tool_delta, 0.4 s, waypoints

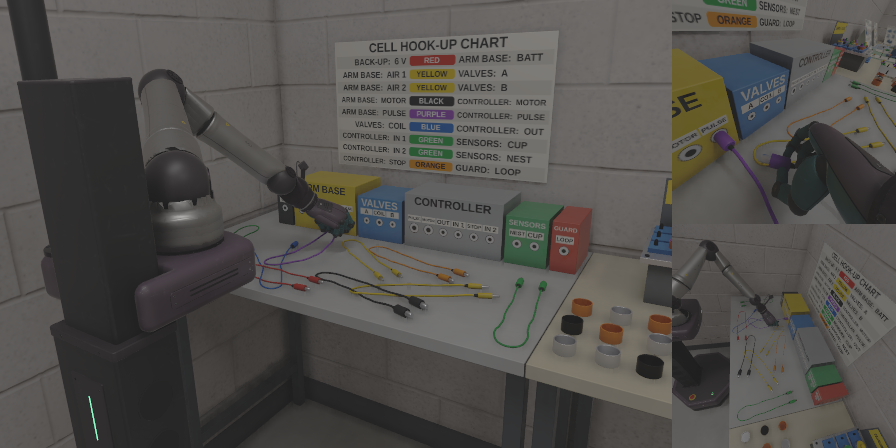R -13 466 1424, 10 88 47, 98 0 -21, 5, tips 18 33 106, 18 61 108, 7 44 64, -10 41 57, -21 41 52. Base. Camera 509, -1 29 96, 100 4 0

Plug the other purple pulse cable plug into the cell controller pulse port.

R513579444490499518495t502519490i504481488m500501500r500500500l500500500 B500500500
